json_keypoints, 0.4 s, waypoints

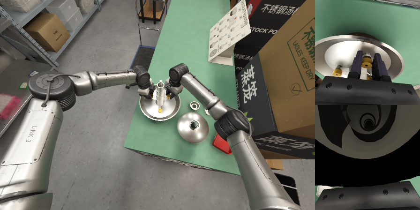R 595 -53 91, -14 13 -98, 68 73 0, 24. L 584 76 92, -4 -18 -98, 97 -22 0, 24. Base. Camera 221 4 716, 43 3 -90, 6 -100 0
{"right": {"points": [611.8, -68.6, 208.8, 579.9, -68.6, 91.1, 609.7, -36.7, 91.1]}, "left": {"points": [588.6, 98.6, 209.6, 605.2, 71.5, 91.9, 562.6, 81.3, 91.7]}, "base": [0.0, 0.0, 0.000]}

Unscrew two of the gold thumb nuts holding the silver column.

{"right": {"points": [621.4, -43.3, 209.0, 598.5, -53.5, 91.2, 598.2, -33.5, 91.2]}, "left": {"points": [562.2, 95.3, 209.7, 582.8, 81.1, 91.9, 565.6, 70.9, 91.8]}}
